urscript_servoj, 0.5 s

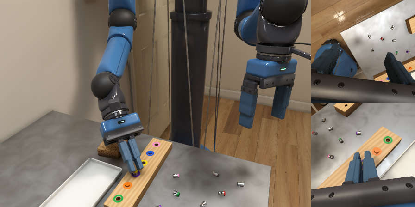R joints -11 6 72 41 -38 125, 582 -29 46, 58 52 -62, 67 -75 0, 9. L joints 4 7 109 1 -106 -139, 500 241 171, 17 0 -99, 69 -71 12, 94. Torso joints 780. Camera 995 141 464, -84 -23 -49, -25 97 -3
servoj([-0.1863, 0.1046, 1.2577, 0.7140, -0.6686, 2.1866]) # right
rq_move(231) # right
servoj([0.0670, 0.1203, 1.8957, 0.0116, -1.8444, -2.4276]) # left
rq_move(0) # left
set_torso([0.780])

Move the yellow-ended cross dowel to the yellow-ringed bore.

servoj([-0.2085, 0.0308, 1.3976, 0.6466, -0.7060, 2.2792]) # right
rq_move(238) # right
